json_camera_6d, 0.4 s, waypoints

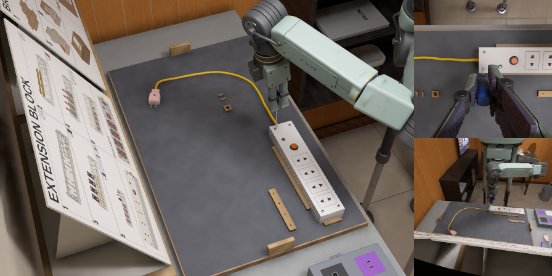R 158 -88 1346, 18 59 79, 33 72 -61, 14. Base. Camera 1124, -2 -65 -76
{"arm": {"position": [0.158, -0.088, 1.346], "rotation": [0.925, -0.375, 0.063, 0.333, 0.718, -0.611], "gripper": 0.014}, "base": [0.000, 0.000, 0.000]}

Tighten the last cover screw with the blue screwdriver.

{"arm": {"position": [0.161, -0.086, 1.350], "rotation": [0.799, 0.293, -0.524, -0.576, 0.624, -0.529], "gripper": 0.005}, "base": [0.000, 0.000, 0.000]}
